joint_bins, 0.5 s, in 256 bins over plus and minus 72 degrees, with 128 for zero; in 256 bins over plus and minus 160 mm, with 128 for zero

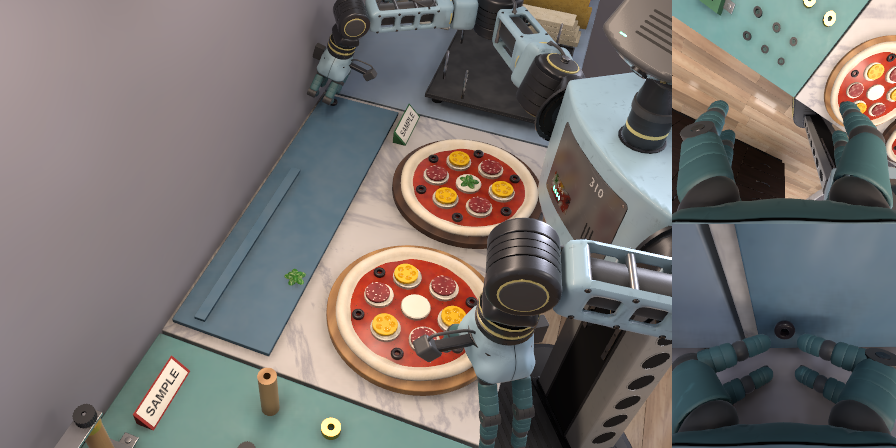R joints 104 99 -103 98 80 -78 -56, 409 -575 22, 21 -14 -97, 56 83 0, 22, tips 19 -19 109, 19 19 110, -19 19 109, -19 -19 109. L joints -10 135 28 96 -44 95 -66, 417 316 267, 0 0 -100, 0 -100 0, 112, tips 19 66 131, 19 -66 131, -19 -66 131, -19 66 131. Torso joints 615. Base. Camera 676 659 964, -16 -66 -73, -98 22 2

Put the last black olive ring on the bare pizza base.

126 127 127 127 128 131 128 51 128 128 128 128 128 128 128 128 128 128 128 128 128 128 128 128 128 128 128 255 128 128 128 128 128 128 128 128 128 128 128 128 128 128 128 128
